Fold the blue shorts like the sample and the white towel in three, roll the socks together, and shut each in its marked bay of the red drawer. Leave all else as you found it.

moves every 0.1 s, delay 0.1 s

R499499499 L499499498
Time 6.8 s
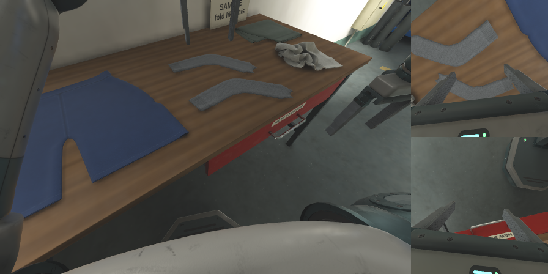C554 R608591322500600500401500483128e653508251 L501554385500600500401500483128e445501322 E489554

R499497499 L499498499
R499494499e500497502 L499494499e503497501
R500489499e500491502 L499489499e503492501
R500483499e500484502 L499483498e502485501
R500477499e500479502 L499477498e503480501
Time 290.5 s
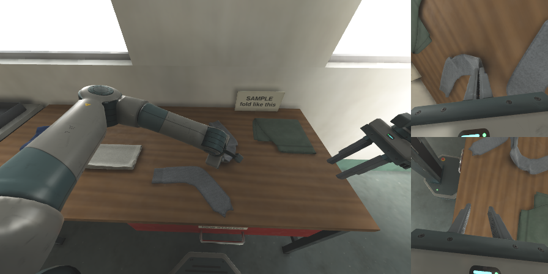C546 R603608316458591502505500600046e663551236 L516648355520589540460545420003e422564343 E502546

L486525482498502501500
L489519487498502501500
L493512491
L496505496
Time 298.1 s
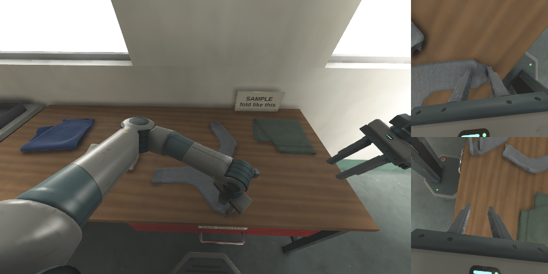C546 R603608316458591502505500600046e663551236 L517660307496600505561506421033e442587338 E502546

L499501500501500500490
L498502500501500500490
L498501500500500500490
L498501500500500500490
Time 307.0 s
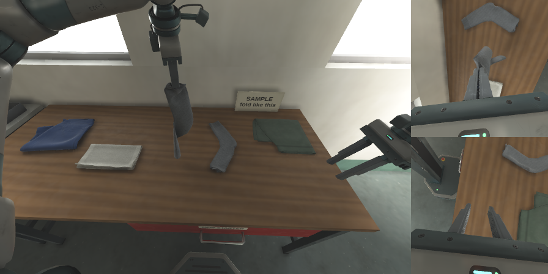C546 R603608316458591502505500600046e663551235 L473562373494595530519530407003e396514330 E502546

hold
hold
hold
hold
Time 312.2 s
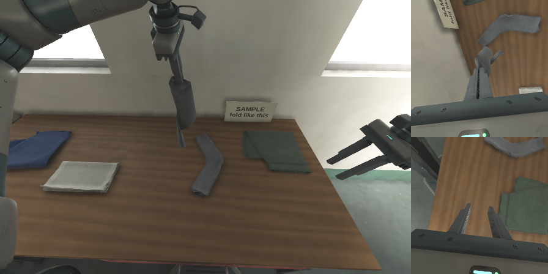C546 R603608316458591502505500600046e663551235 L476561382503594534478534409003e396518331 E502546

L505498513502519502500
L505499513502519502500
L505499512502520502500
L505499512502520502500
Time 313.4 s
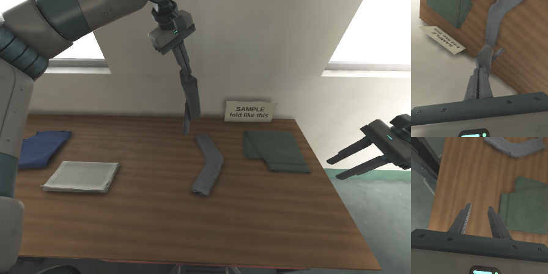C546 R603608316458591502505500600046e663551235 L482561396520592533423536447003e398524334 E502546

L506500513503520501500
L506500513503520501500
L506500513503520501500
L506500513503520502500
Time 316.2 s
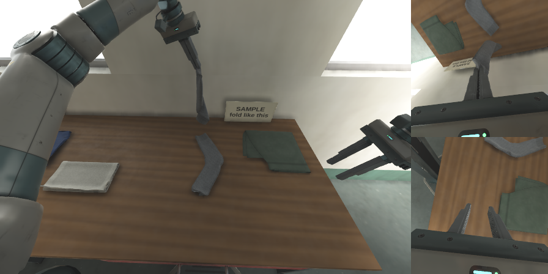C546 R603608316458591502505500600046e663551235 L491563412536591519408531525003e413530339 E502546

hold
hold
hold
hold
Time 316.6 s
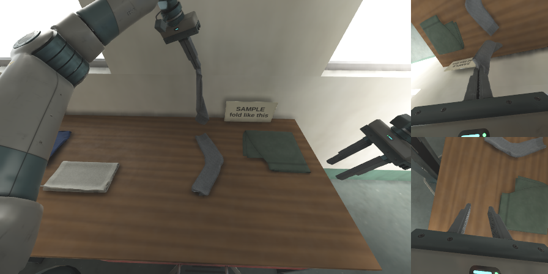C546 R603608316458591502505500600046e663551235 L491563412536591519408531525003e413530339 E502546

hold
hold
L501504498
L503509497
L506517495
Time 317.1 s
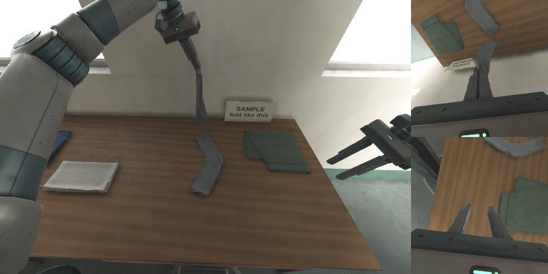C546 R603608316458591502505500600046e663551235 L491564412536591519408531525003e413531340 E502546

L509522493
L510525491499499500500
L511526490499497500500
L511525487499493499500
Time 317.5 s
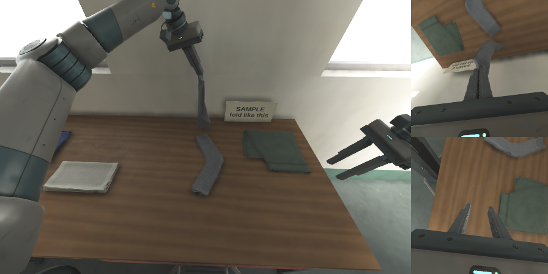C546 R603608316458591502505500600046e663551235 L494571411536591519408531524003e412535340 E502546

L510524485500490498500e490512499
L509522482500488498500
L508520480500488498500
L508520478499489498500
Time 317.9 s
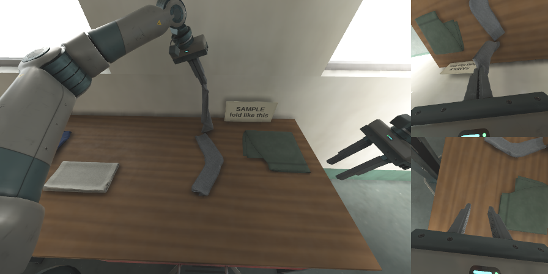C546 R603608316458591502505500600046e663551235 L498580405535591523406533512003e408539340 E502546

L508520477499489498500
L507520478499490498500
L507519478500490498500
L507518478500489498500
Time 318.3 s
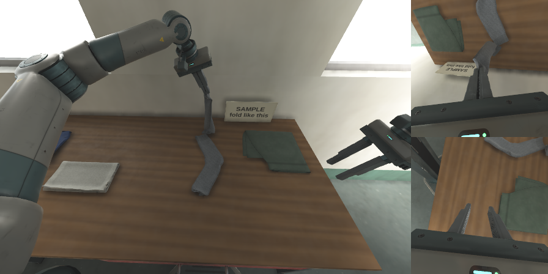C546 R603609316458591502505500600046e663551235 L501586399534590526406535502003e405542339 E502546

L507518478499487498500
L506517478498485497500
L506517479498483496500
L506517479498481496500
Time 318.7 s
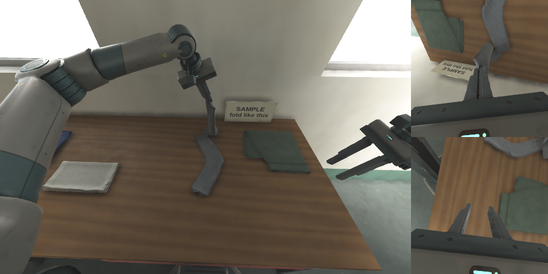C546 R603609316458591502505500600046e663551235 L504593391531590531409537485003e404544339 E502546

L506517478498481496500
L506517477498480496500
L506517477498481496500
L506517476498481496500
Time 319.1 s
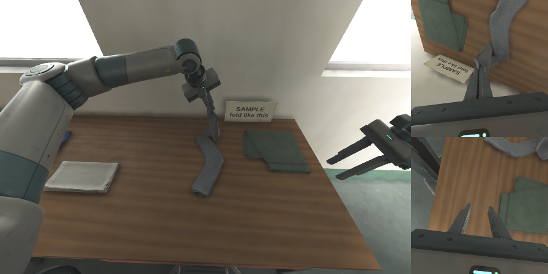C546 R603609316458591502505500600046e663551235 L506599384528589536416541464003e405547339 E502546

L507517476498481496500
L507517475499481496500
L506517475499481496500
L506516475499481496500
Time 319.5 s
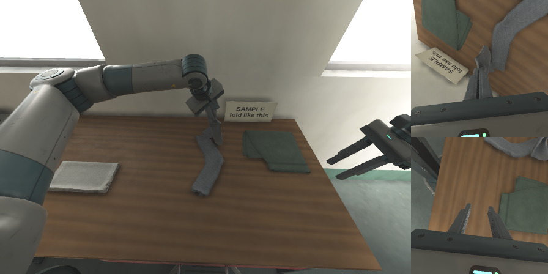C546 R603609316458591502505500600046e663551235 L508605376523588540428544446003e408551340 E502546

L505515476498482496500
L505513479498485497500
L503511483499489498500
L502506489499493499500
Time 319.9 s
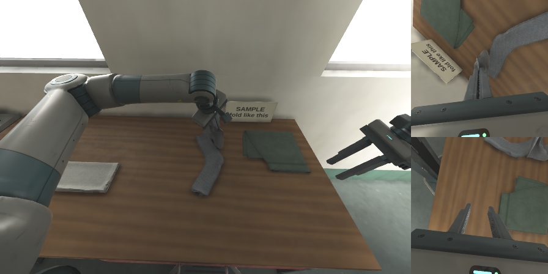C546 R603609316458591502505500600046e663551235 L510610370520588542440545434003e412555342 E502546

hold
hold
hold
hold
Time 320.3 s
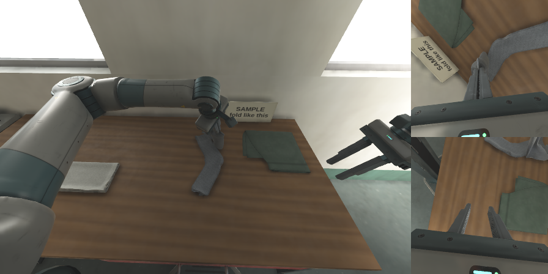C546 R603609316458591502505500600046e663551235 L510611368518589542443545431003e413555342 E502546

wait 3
L496497497501499499500
L492493495501498499500
L487489492500497499500
L484486489500496499500e488489498
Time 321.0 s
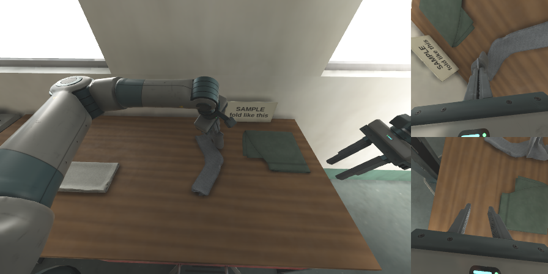C546 R603609316458591502505500600046e663551235 L509609367518588543444546431003e411555341 E502546

L481485486499496499500
L481486485499495498500
L481487483499494498500
L482490481499494498500
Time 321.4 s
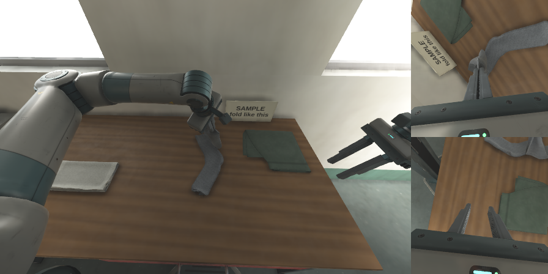C546 R603607316458591502505500600046e663551236 L503604363518588544449546428003e406550340 E502546

L483495478500493498500
L485499476499493498500
L486503475499492498500
L488507476499492498500
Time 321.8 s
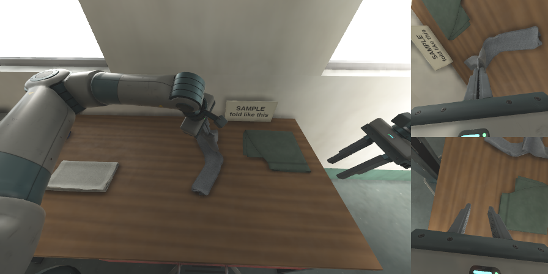C546 R603607316458591502505500600046e663551236 L498603356516588545456547423003e403550339 E502546

L490510476499493499500
L493513477500494499500
L495512481500495499500
L497510485500496499500
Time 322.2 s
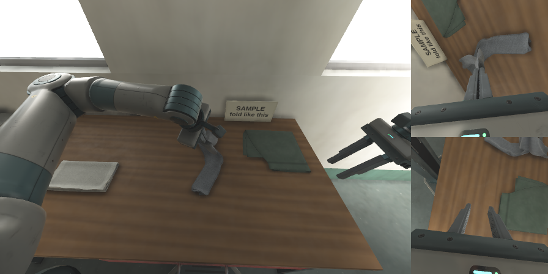C546 R603607316458591502505500600046e663551236 L495607349514588546462547420003e404553339 E502546

L498506491
hold
L499500498
hold
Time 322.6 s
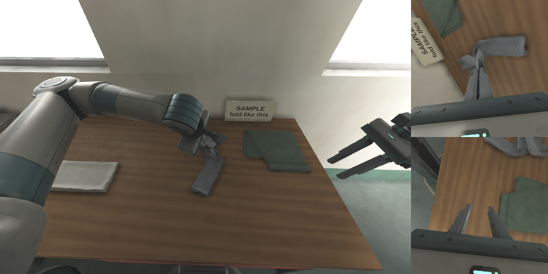C546 R603607316458591502505500600046e663551236 L495609347514588545464547419003e404555340 E502546

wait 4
L499495503500501500500
L499491508499503500500
L500485516499505501500
L500480521498507501500
L500477525498508502500
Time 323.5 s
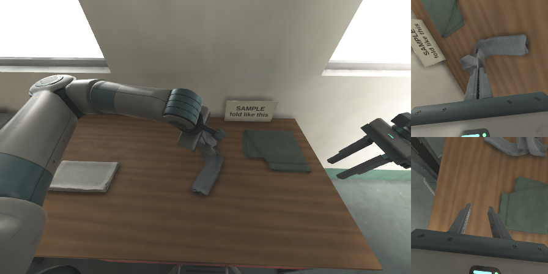C546 R603607316458591502505500600046e663551236 L495606350515589544461546420003e402552339 E502546

L500476526498509502500
L500476526498509502500
L500476526499509501500
L500475526499509501500
